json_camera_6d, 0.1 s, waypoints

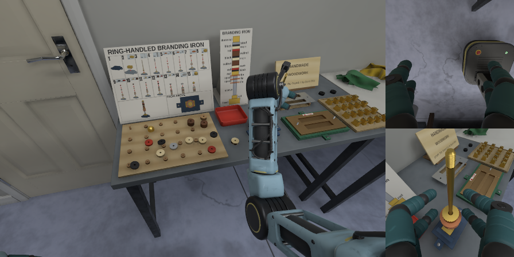R 295 -111 611, 56 -5 83, 74 48 -47, 39, tips 19 -27 131, 19 28 131, -19 28 132, -19 -28 132. L -402 337 389, 0 71 71, 98 -15 14, 112, tips 19 66 131, 19 -66 131, -19 -66 131, -19 66 131. Base. Head -12 45. Camera 1302, 0 -71 -71
{"right": {"position": [0.295, -0.111, 0.611], "rotation": [0.374, -0.877, -0.301, 0.741, 0.478, -0.472], "gripper": 0.039, "thumb": [0.019, -0.027, 0.131], "index": [0.019, 0.028, 0.131], "middle": [-0.019, 0.028, 0.132], "ring": [-0.019, -0.028, 0.132]}, "left": {"position": [-0.402, 0.337, 0.389], "rotation": [-0.207, -0.691, 0.693, 0.978, -0.147, 0.145], "gripper": 0.112, "thumb": [0.019, 0.066, 0.131], "index": [0.019, -0.066, 0.131], "middle": [-0.019, -0.066, 0.131], "ring": [-0.019, 0.066, 0.131]}, "base": [0.000, 0.000, 0.000], "head": [-0.208, 0.784]}

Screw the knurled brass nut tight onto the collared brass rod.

{"right": {"position": [0.294, -0.114, 0.610], "rotation": [0.061, -0.974, -0.220, 0.994, 0.080, -0.078], "gripper": 0.039, "thumb": [0.019, -0.027, 0.131], "index": [0.019, 0.028, 0.131], "middle": [-0.019, 0.028, 0.131], "ring": [-0.019, -0.028, 0.131]}, "left": {"position": [-0.402, 0.336, 0.389], "rotation": [-0.206, -0.692, 0.692, 0.978, -0.146, 0.146], "gripper": 0.112, "thumb": [0.019, 0.066, 0.131], "index": [0.019, -0.066, 0.131], "middle": [-0.019, -0.066, 0.131], "ring": [-0.019, 0.066, 0.131]}, "base": [0.000, 0.000, 0.000], "head": [-0.199, 0.785]}
